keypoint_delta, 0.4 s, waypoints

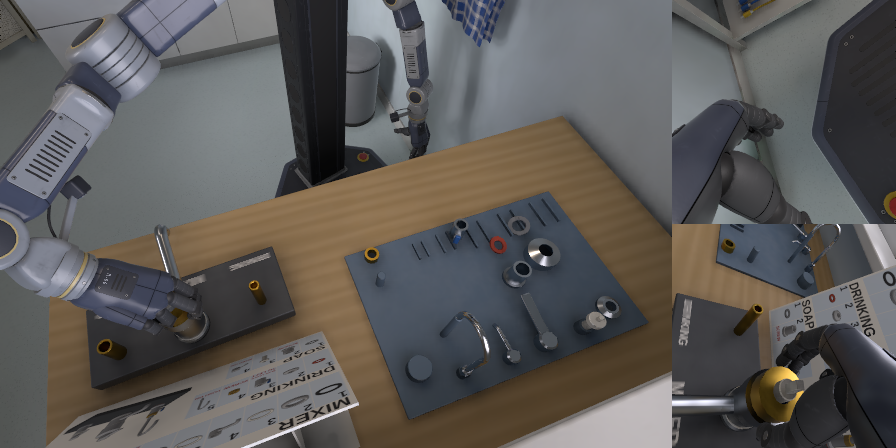R -254 560 184, 0 100 0, 99 0 -13, 59, tips 15 10 125, 24 83 126, 7 84 126, -9 40 66, -21 39 59. L 246 1070 956, -28 87 40, -51 -49 71, 96, tips 15 12 123, 21 -106 124, 4 -106 125, -13 -107 122, -28 -104 102. Base. Camera 1505, 0 86 50, 100 0 0

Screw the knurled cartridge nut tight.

R501501499514499519482500483t500505500i500495500m499494499r500500499l500500500 L500500500501500500501500500 B500500500
